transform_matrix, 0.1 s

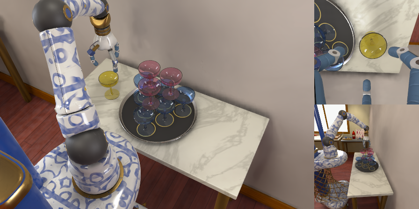R 487 255 202, 0 -1 -100, 47 88 -1, 92, tips 0 -54 146, 46 27 147, -46 27 147. Base. Camera -230 -405 1011, 56 34 -75, 49 -87 -3
matrix: -0.881 0.473 -0.004 0.487 0.473 0.881 -0.009 0.255 -0.001 -0.010 -1.000 0.202; gripper: 0.092; thumb: 0.000 -0.054 0.146; index: 0.046 0.027 0.147; middle: -0.046 0.027 0.147
base: 0.000 0.000 0.000

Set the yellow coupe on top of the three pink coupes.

matrix: -0.881 0.473 0.006 0.484 0.473 0.881 -0.002 0.273 -0.006 0.001 -1.000 0.160; index: 0.047 0.028 0.147; middle: -0.047 0.027 0.147
